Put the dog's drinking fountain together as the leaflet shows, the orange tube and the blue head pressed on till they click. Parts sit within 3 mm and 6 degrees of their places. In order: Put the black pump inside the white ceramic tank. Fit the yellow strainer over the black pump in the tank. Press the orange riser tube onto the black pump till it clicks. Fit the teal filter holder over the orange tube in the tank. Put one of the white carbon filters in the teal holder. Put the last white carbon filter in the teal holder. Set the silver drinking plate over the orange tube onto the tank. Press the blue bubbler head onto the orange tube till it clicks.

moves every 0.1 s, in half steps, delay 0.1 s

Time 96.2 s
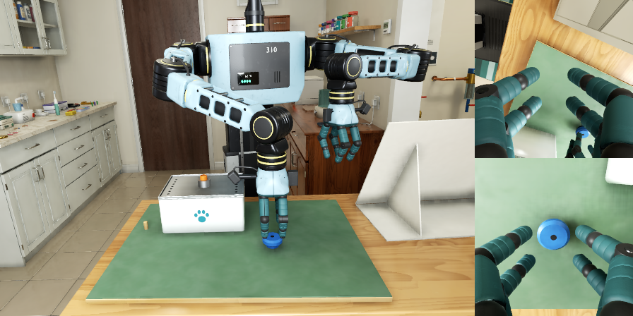C517 R513591412500600500505500600044t518470631i519530631m481530631r481470631e457517461 L561567457499600499538499407028t518522631i519477631m481478631r481522631e624516501

hold
hold
hold
R498514503
R498526503
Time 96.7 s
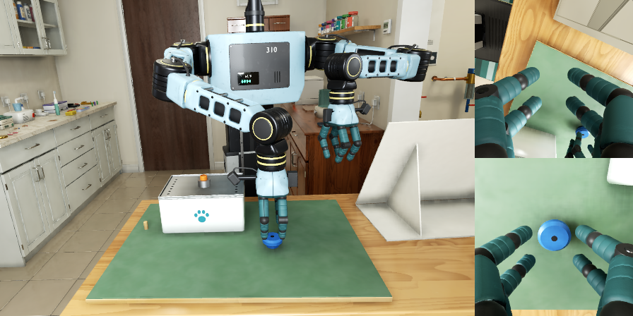C517 R512592412500600500505500600044t518470631i519530631m481530631r481470631e457517461 L561567457499600499538499407028t518522631i519477631m481478631r481522631e624516501

R498534503
R498534503502500501500
R501526503
R501518503t500506500i500493500m500494500r500506500
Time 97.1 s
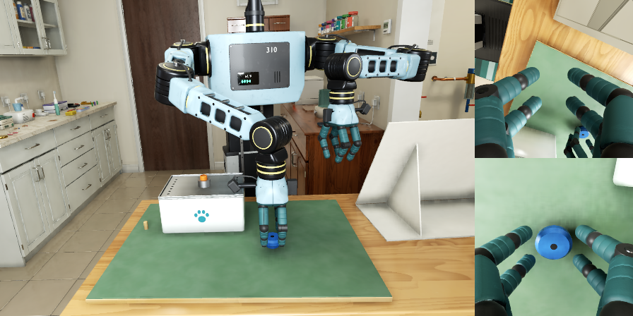C517 R512597412499600500505500600044t518470631i519530631m481530631r481470631e459520462 L561567457499600499538499407028t518522631i519477631m481478631r481522631e624516501

R501510503t500512500i500487500m500488500r500512500
R499506502t500512500r500512500
Rt500511500i500489500m500488500r500512500
Rt500507497i500487495m500488496r500512496
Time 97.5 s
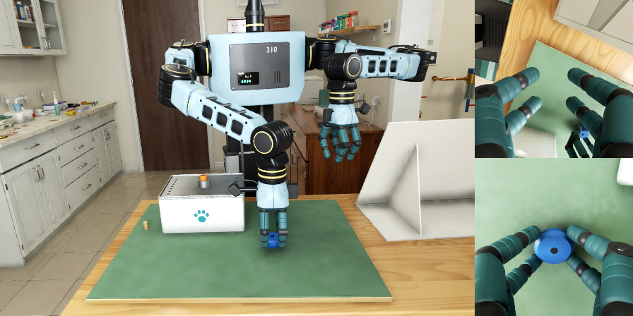C517 R512598412499600500505500600025t518479631i519521632m481522631r481479632e459520462 L561567457499600499538499407028t518522631i519477631m481478631r481522631e624516501

R498504503t500518491i500469484m500470485r500529485
Rt500529483i500456469m500456470r500542470
Rt500529484r500543470
Rt499527485
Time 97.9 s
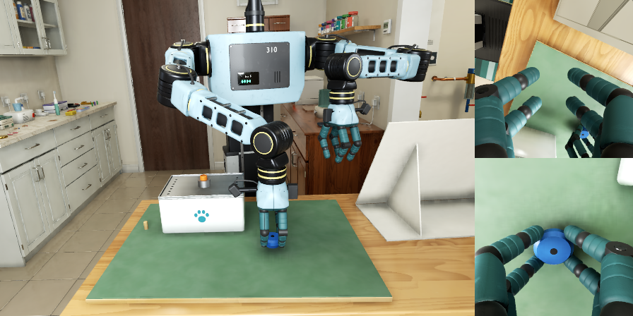C517 R512599412499600500505500600019t519483629i519518631m481519630r481481631e459521462 L561567457499600499538499407028t518522631i519477631m481478631r481522631e624516501

Rt499524488i500461474m500461475r500539474
R499498502t498517493i500468482m500468482r500532482
R497488501t498515493i500470483m500469483r500531483
R497472501
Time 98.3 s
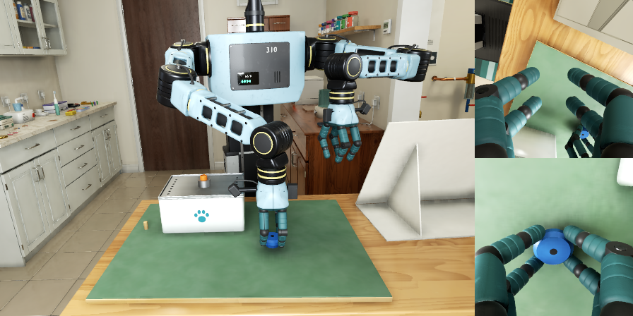C517 R512598412499600500505500600018t520484629i519518630m481519630r481480631e459521462 L561567457499600499538499407028t518522631i519477631m481478631r481522631e624516501

R494444505t498516493m500470484r500533482
R490418510
R479396520t499518492i501468482m501468482r500535480
R469390532501498498500t499521490i501465478m501464478r501539476
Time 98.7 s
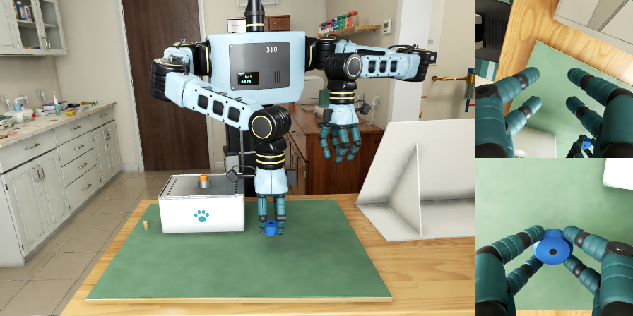C517 R512589413500600500505500600018t520483629i519517630m481518630r481480631e456516461 L561567457499600499538499407028t518522631i519477631m481478631r481522631e624516501

R452394545t499524488i501461474m501461474r501542471
R438404559t498525487i501460472m501460472r501543469
R423422571503500499500i501460472r501543470e398448525
R414440579t498524488i501460472m501460473
